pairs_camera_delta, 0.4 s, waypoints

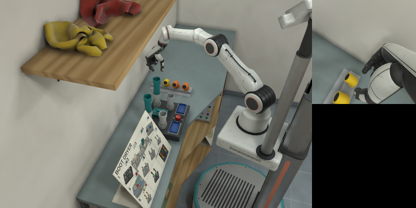R 7 -247 1944, 24 77 59, -90 -5 43, 28, tips 21 32 176, 21 101 178, 9 62 105, -14 57 94, -31 56 85. Base. Camera 1283, -2 -74 -67

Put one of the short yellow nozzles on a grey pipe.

position x=-1 y=+54 z=+48 rotation rx=-0.1 ry=-1.3 rz=-1.3 grip=-1 thumb thumb_x=+0 thumb_y=+0 thumb_z=+0 index index_x=+0 index_y=+0 index_z=+0 middle middle_x=+0 middle_y=+0 middle_z=+0 ring ring_x=+0 ring_y=+0 ring_z=+0 little little_x=+0 little_y=+0 little_z=+0 | base forward=+0 left=+0 turn_left=+0.0
